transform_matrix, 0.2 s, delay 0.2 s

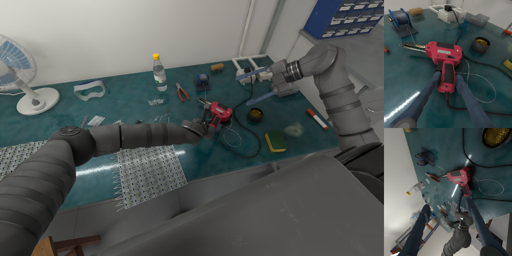R 464 -413 226, 48 55 -68, -73 -18 -66, 94. L 474 -303 37, 40 -66 -64, -86 -51 -1, 37. Camera 87 -27 666, 53 -22 -82, -38 -93 0
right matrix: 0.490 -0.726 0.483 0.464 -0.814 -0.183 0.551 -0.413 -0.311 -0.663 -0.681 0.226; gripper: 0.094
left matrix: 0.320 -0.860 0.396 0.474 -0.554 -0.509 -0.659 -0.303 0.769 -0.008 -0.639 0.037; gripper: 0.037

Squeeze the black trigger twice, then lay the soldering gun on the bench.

left matrix: 0.316 -0.860 0.401 0.474 -0.552 -0.510 -0.660 -0.302 0.772 -0.013 -0.636 0.023; gripper: 0.027
